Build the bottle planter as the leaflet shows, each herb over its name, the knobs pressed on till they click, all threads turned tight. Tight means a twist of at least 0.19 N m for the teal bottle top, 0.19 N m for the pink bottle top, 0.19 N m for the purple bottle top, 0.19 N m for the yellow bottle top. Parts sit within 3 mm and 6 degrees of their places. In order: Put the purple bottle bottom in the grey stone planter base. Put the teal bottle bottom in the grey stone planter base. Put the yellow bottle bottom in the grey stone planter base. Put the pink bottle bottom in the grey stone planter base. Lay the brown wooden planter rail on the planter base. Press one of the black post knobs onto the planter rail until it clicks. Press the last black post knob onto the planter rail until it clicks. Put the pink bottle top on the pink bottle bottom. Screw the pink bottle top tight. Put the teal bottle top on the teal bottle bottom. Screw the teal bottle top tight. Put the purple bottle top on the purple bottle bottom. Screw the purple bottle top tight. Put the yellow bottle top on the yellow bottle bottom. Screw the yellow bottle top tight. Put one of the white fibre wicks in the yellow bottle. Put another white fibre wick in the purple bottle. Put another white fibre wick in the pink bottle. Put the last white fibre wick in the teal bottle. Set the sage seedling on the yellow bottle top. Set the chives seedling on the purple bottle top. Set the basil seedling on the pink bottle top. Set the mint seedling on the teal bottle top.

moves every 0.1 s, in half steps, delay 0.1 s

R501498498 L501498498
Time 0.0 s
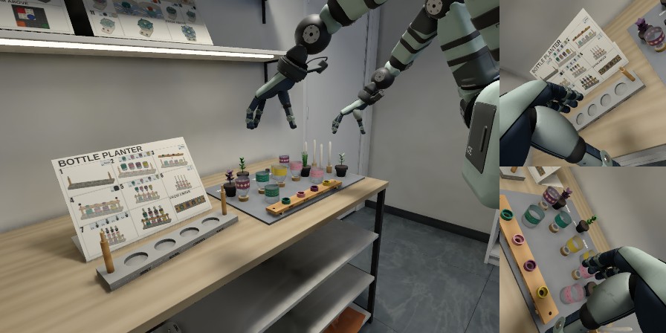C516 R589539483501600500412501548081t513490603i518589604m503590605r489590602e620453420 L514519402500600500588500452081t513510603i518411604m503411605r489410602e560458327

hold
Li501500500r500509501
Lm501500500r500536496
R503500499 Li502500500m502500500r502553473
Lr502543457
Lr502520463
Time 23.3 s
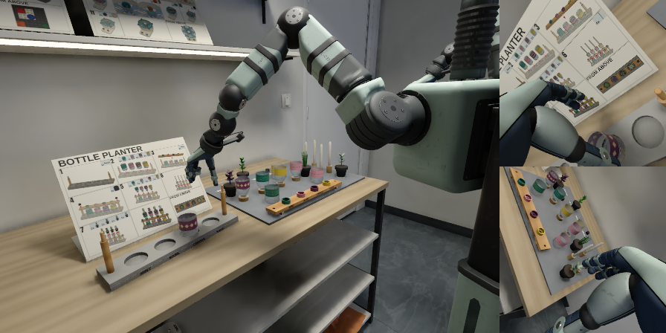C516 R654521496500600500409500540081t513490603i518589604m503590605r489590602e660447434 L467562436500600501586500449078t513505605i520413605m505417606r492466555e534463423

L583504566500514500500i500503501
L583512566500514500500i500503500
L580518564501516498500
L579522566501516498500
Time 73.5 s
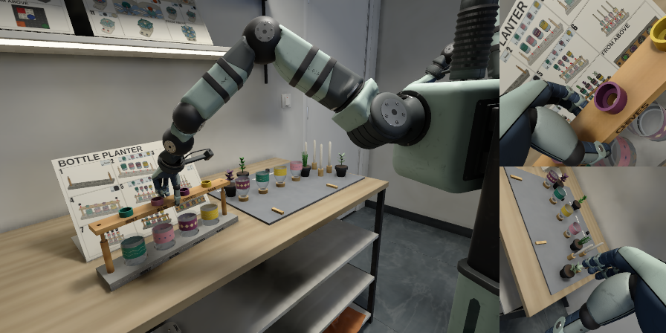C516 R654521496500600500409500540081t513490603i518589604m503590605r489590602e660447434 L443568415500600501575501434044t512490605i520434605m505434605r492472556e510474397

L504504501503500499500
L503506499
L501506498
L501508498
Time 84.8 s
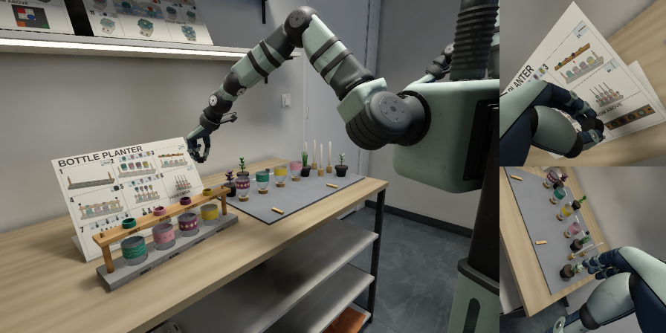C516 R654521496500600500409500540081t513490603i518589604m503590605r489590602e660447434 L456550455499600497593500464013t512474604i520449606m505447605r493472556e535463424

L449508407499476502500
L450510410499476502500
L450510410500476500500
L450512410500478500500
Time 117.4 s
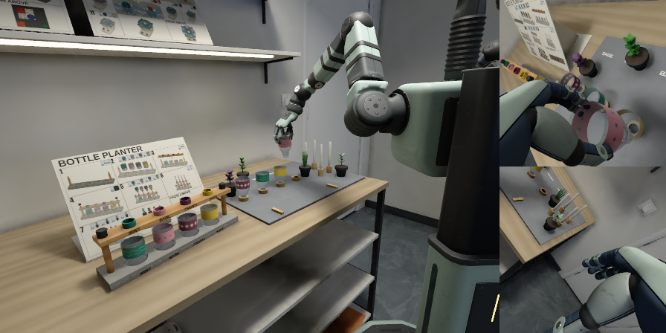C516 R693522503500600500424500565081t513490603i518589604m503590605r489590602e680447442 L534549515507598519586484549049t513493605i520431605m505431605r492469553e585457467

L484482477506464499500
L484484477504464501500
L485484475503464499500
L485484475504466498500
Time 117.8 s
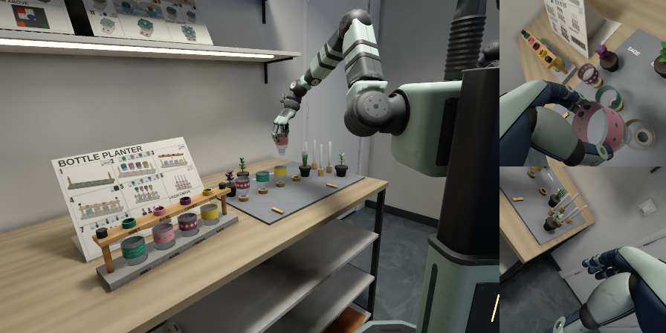C516 R693521503500600500424500565081t513490603i518589604m503590605r489590602e680447442 L530546511502597523571482568049t513493605i520431605m505431605r492469553e583456465

L484484477506466499500
L483484476504464501500
L483484476504464501500
L484484477504464501500
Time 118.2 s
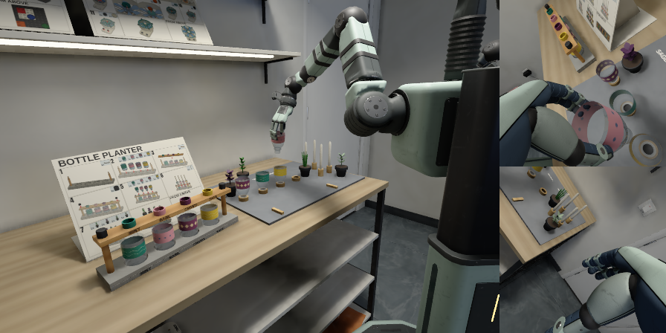C516 R693521503500600500424500565081t513490603i518589604m503590605r489590602e680447442 L526542506496596526551479584049t513493605i520431605m505431605r492469553e579455463

L487486477503466502500
L489490480503472502500
L493494488502484501500
hold
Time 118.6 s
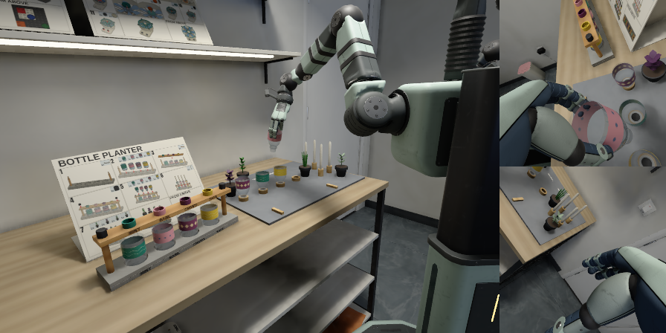C516 R693521503500600500424500565081t513490603i518589604m503590605r489590602e680447442 L523540502488595527531477592049t513493605i520431605m505431605r492469553e575454462

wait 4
L499500497
hold
hold
L499498497
hold
B499501501
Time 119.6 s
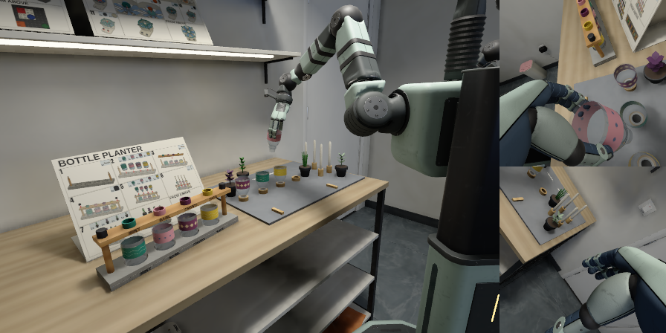C516 R693521503500600500424500565081t513490603i518589604m503590605r489590602e680447442 L523540502488596527530478593049t513493605i520431605m505431605r492469553e575454462

B495507508
B487519521
B477531535
B470540545
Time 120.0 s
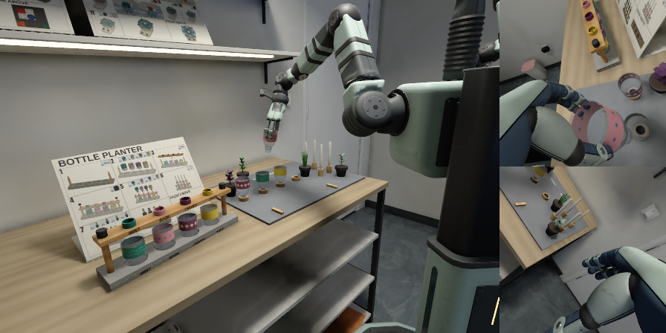C516 R681522502499600500421499561081t513490603i518589604m503590605r489590602e670447439 L512539491486596526525478594049t513493605i520431605m505431605r492469553e564454453

B468543549
L497500493503500499500 B469542547
B474535540
B482524528
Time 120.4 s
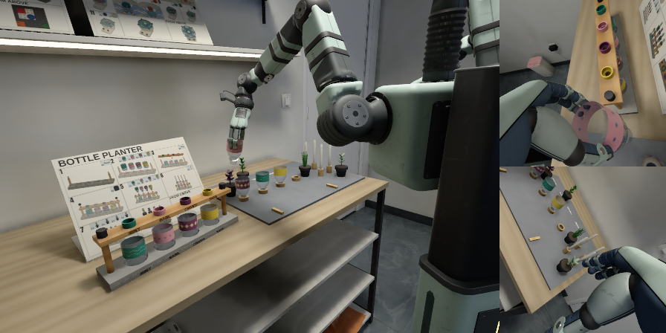C516 R649521493501600501414500550081t513490603i518589604m503590605r489590602e652447433 L483540461484595525512476596049t513493605i520431605m505431605r492469553e545454434

B491512514
B495509509
B493517517
B486532531
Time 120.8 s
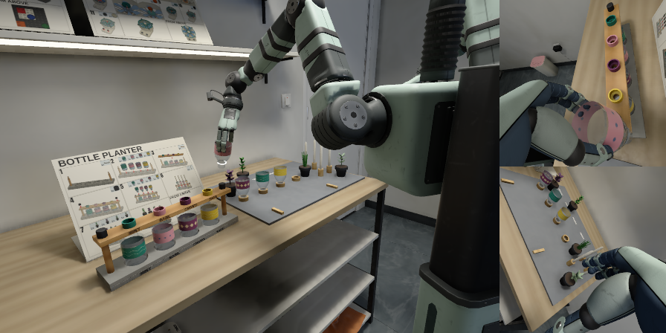C516 R642522492499600500411500546081t513490603i518589604m503590605r489590602e644447430 L477539451481595524508477597049t513493605i520431605m505431605r492469553e537454424

B481544542
B478550547
B477549546
B480543541
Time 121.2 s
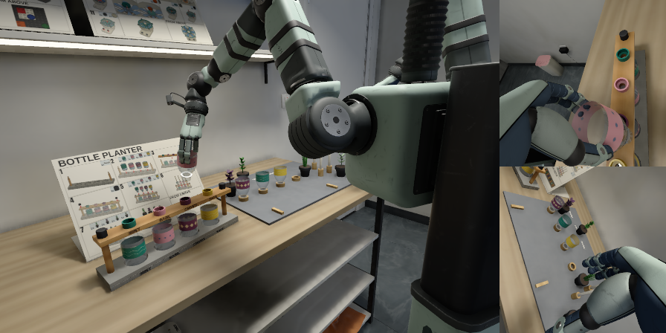C516 R604521479501600501406500533081t513490603i518589604m503590605r489590602e617447418 L447541415479595522494477597049t513493605i520431605m505431605r492469553e512454398

L516492509499500502500 B486530530
B493516516
hold
hold
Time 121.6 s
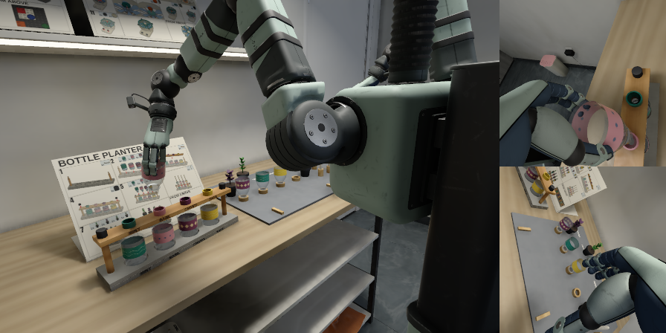C516 R593521474500600500404500527081t513490603i518589604m503590605r489590602e608447415 L440540401478595520488477597049t513493605i520431605m505431605r492469553e504454387

hold
hold
hold
hold
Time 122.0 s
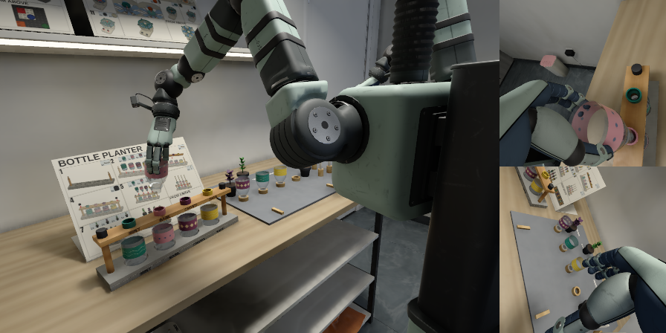C516 R594522475500600500404500528081t513490603i518589604m503590605r489590602e608447414 L440540403478595520488477597049t513493605i520431605m505431605r492469553e504454388

hold
hold
L503518502
L500538500
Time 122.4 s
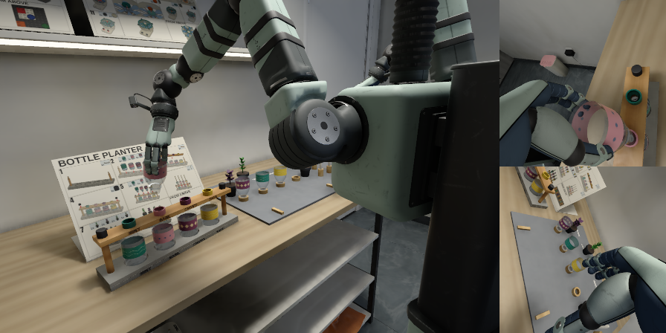C516 R593522475500600500404500528081t513490603i518589604m503590605r489590602e608447414 L440540402477595520488477597049t513493605i520431605m505431605r492469553e504454387

L498544499
L500540500
L501524498
L503506499
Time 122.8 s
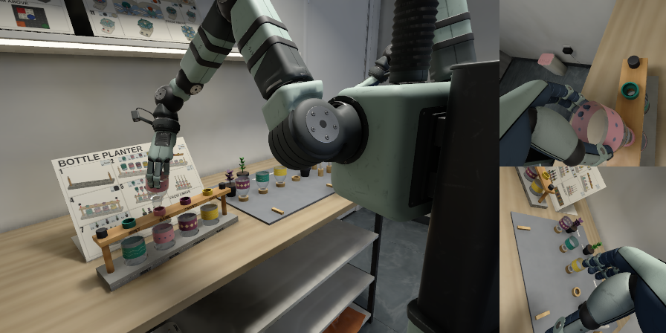C516 R593521475500600500404500528081t513490603i518589604m503590605r489590602e608447414 L440549403478595520488477597049t513493605i520431605m505431605r492469553e499456389

hold
hold
L501500498
L502504497
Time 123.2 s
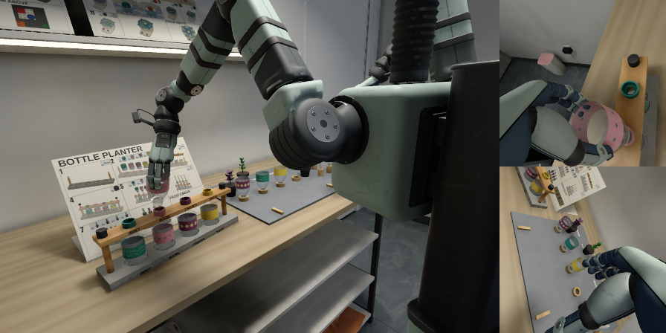C516 R593521475500600500404500528081t513490603i518589604m503590605r489590602e608447414 L440550403478595520488477597049t513493605i520431605m505431605r492469553e499457389

L502508497
L504508498
L504506498
hold
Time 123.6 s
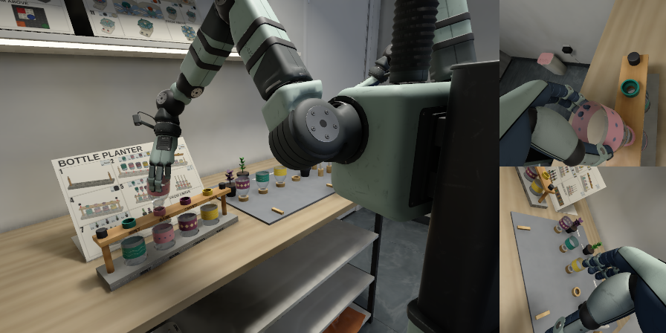C516 R593521475500600500404500528081t513490603i518589604m503590605r489590602e608447414 L440551403478595520488477597049t513493605i520431605m505431605r492469553e498457389

L502500497
L503500495
L506498495
L505498496498500496500
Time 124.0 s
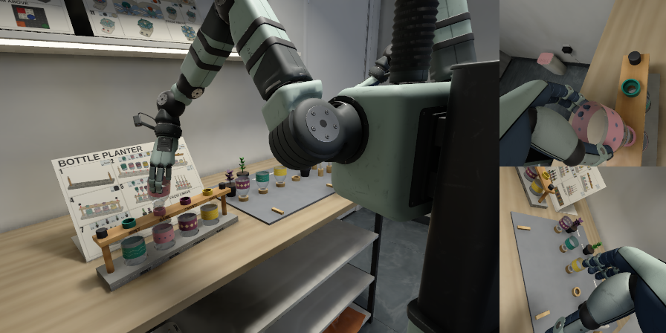C516 R593521475500600500404500528081t513490603i518589604m503590605r489590602e608447414 L441552402478595520488477597049t513493605i520431605m505431605r492469553e498457389

L497498501493500493500
L492498504491500489500
L490498508489500488500
L490498508489500488500
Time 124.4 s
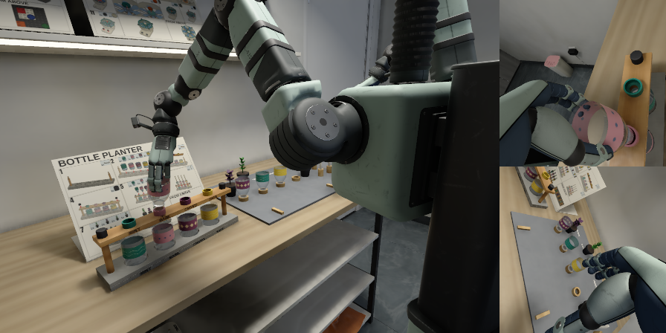C516 R593522475500600500404500528081t513490603i518589604m503590605r489590602e608447414 L440552403484598515487483598049t513493605i520432605m505431605r492469553e497459392

L493498507489500488500
L493498507489500488500
R502498497 L493500507490500490500
L493500507490500490500
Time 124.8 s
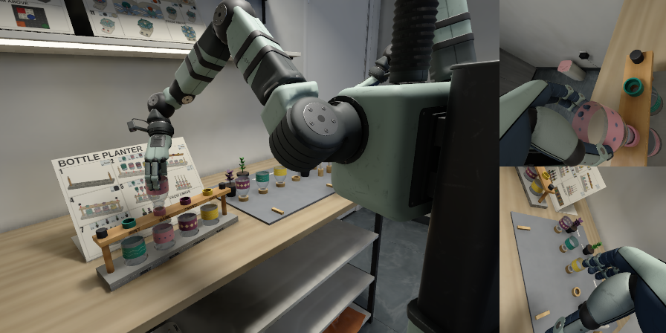C516 R593521475500600500404500528081t513490603i518589604m503590605r489590602e608447414 L438552405493600507486492599049t513493605i520432605m505431605r492469553e495464399

L493500507492502490500
L491502506492502490500
L493504503495500494500
L497506501
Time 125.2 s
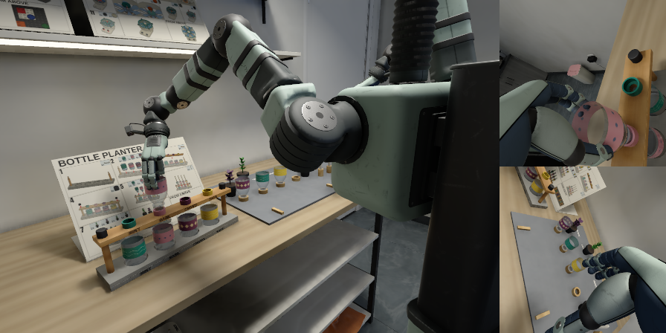C516 R593521475500600500404500528081t513490603i518589604m503590605r489590602e608447414 L437552406500600500486500599049t513493605i520432605m505431605r492469553e494470404

hold
hold
hold
hold
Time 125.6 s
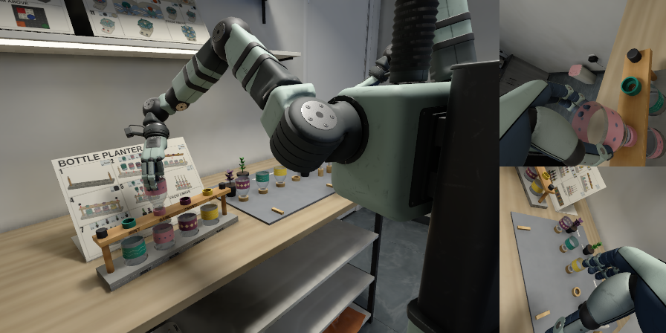C516 R593521475500600500404500528081t513490603i518589604m503590605r489590602e608447414 L436553406500600500486500599049t513493605i520432605m505431605r492469553e493471405

L500500500
L500500500501508503500
L500500500501544503500
L501500498500582500500
L503500499500602500500
